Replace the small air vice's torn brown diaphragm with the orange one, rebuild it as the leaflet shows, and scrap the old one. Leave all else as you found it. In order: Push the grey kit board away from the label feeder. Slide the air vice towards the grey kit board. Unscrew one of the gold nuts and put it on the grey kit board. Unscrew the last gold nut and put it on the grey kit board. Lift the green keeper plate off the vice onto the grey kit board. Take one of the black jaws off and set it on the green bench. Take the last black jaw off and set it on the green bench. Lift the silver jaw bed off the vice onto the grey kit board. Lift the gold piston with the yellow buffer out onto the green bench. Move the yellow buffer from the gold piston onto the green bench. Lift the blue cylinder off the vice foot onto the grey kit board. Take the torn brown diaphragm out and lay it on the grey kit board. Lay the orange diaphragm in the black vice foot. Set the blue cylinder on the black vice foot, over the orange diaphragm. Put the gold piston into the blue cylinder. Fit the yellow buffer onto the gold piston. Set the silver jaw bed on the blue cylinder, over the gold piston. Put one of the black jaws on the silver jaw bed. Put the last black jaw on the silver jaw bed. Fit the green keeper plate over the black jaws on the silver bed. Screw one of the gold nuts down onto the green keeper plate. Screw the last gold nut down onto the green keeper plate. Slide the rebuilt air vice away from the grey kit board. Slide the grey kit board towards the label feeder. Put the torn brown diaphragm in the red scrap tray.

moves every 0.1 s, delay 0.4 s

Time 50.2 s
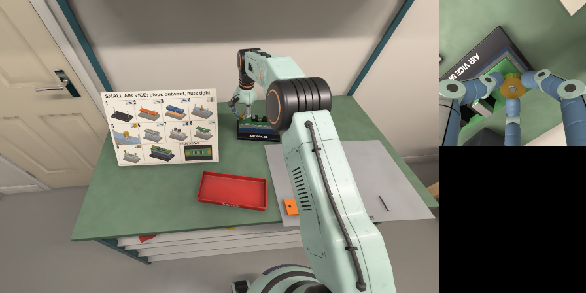C552 R526647412500600500461500592024t500480646i517509646m482511646e539564328 E495552

R500500500500441500500
R500500501500441500500
R500500500500441501500
R500500500500442501500
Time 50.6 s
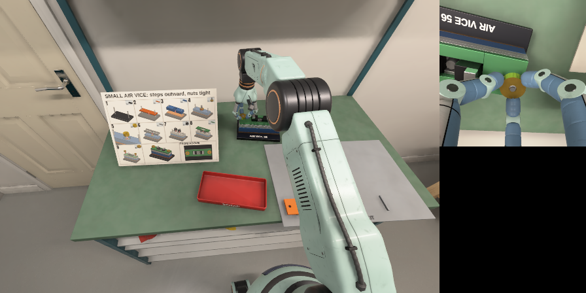C552 R526646412500600500403500526024t500480647i518509646m483511646e539564329 E495552

R500500500500442500500
R500500500500442500500
R500500500500446500500t500506497i491495496m507497497
R500500500500466500500t500502499i497498499m503499499
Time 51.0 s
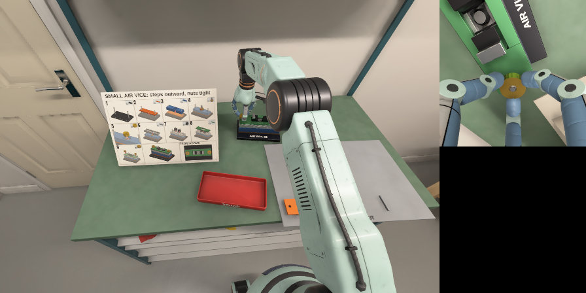C552 R526646412500600500420500441024t500480646i518509646m483511646e539564329 E495552

R500500500500493500500t500499500i501500500m499501500
R500499500500523500500t500497500i503502500m498502500
R500499500500547500500t500496500i503502500m497502500
R500499500500556500500
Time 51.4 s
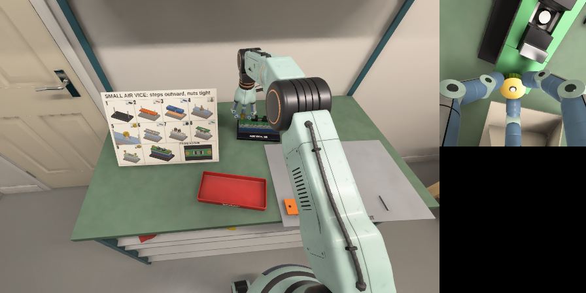C552 R526646412500600500488500401025t500480646i518509646m482511646e539564329 E495552

R500498500500558499500m499500500
R500498500500558499500t500499500i501501500m499500500
R499499500500558500500
R500499500500559500500
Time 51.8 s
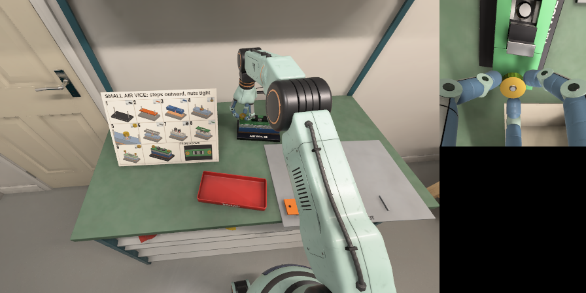C552 R526646412500600500447500415032t500476647i521511647m480513646e539564328 E495552

R500499500500559499500
R500500500500559499500
R500500500500558500500
R500500500500558500500
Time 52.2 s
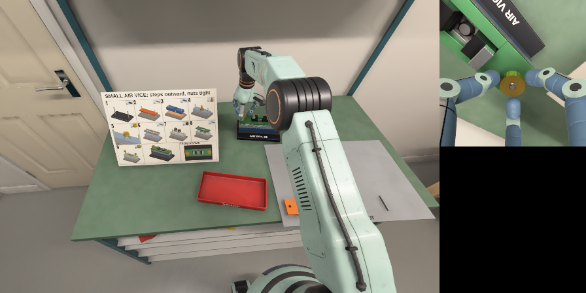C552 R526645412500600500401500488034t500475647i522512647m479513646e539564328 E495552

R500500500500559499500
R500500500500558499500
R500500500500559499500
R500500500501558500500
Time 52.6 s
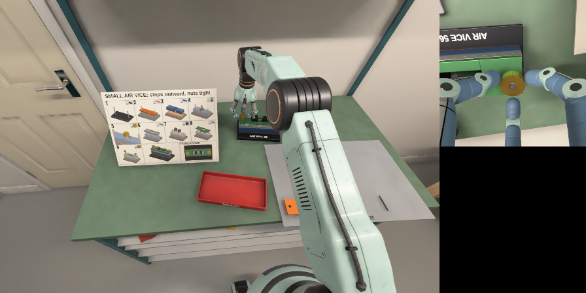C552 R526645412500600500429500570034t500475647i522512647m479513646e539564328 E495552

R500500500501558500500
R500500500500559500500
R500500500500558499500
R500500500500558499500
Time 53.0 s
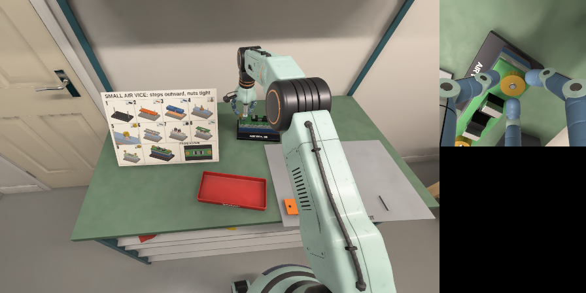C552 R526645412500600500511500599034t500475647i522512647m479513646e539564329 E495552

R500500500500559500500
R500501500500559500500
R500501500500558499500
R500502500500558499500
